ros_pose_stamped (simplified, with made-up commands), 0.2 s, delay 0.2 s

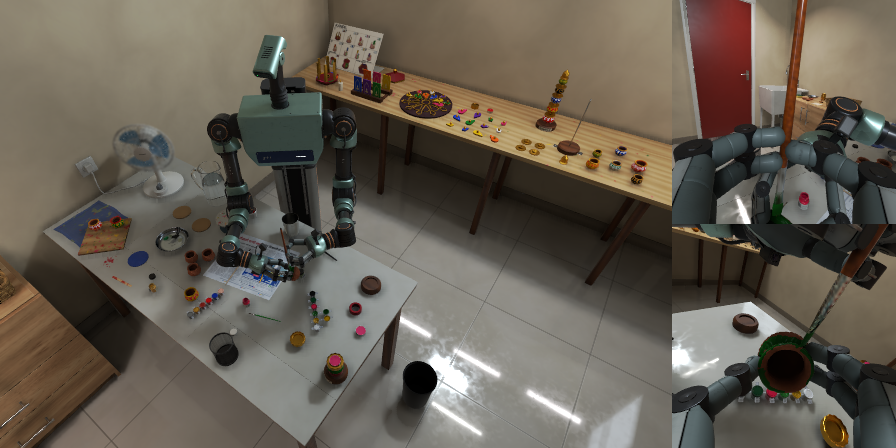R 544 14 190, 16 94 -30, 91 -2 42, 37, tips 0 -27 145, 12 27 146, -12 28 146. L 551 14 290, 40 -92 1, -92 -40 1, 1, tips 0 10 129, 12 -7 131, -12 -8 130. Base. Camera 1446 210 1377, -69 -1 -72, 2 100 -3
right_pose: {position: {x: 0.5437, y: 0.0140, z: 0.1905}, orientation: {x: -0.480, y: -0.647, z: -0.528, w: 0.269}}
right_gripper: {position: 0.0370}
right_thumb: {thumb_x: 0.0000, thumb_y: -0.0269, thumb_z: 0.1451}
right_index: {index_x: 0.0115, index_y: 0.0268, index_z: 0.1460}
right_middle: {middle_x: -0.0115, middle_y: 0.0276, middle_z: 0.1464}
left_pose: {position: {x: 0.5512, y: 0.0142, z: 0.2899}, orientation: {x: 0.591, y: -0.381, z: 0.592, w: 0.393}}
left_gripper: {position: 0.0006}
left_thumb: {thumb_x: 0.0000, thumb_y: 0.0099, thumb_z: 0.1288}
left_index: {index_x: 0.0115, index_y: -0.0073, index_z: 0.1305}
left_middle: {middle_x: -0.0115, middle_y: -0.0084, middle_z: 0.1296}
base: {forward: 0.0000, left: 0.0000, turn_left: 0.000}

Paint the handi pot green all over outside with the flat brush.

right_pose: {position: {x: 0.5435, y: 0.0144, z: 0.1906}, orientation: {x: -0.478, y: -0.647, z: -0.530, w: 0.267}}
right_gripper: {position: 0.0219}
right_thumb: {thumb_x: 0.0000, thumb_y: -0.0124, thumb_z: 0.1407}
right_index: {index_x: 0.0115, index_y: 0.0146, index_z: 0.1425}
right_middle: {middle_x: -0.0115, middle_y: 0.0148, middle_z: 0.1435}
left_pose: {position: {x: 0.5556, y: 0.0340, z: 0.2896}, orientation: {x: 0.589, y: -0.380, z: 0.594, w: 0.394}}
left_gripper: {position: 0.0000}
left_thumb: {thumb_x: 0.0000, thumb_y: -0.0062, thumb_z: 0.1172}
left_index: {index_x: 0.0115, index_y: 0.0088, index_z: 0.1204}
left_middle: {middle_x: -0.0115, middle_y: 0.0038, middle_z: 0.1213}
